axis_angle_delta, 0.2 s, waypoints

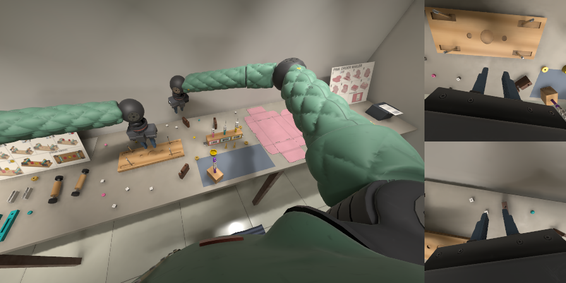R 912 -43 136, 30 11 -95, 36 -93 0, 31. L 644 135 157, 0 0 -100, -15 -99 0, 31. Base. Head -17 49. Camera 140 -23 695, 62 -20 -76, -30 -95 0

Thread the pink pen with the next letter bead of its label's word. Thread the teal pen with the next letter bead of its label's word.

right position: 1.0 5.2 -1.0; rotation: 0.14 -0.03 0.99 3.0
left position: -0.5 5.1 -0.6; rotation: -0.30 0.01 -0.95 0.7
base: 0.0 0.0 0.0
head: 0.1 0.0
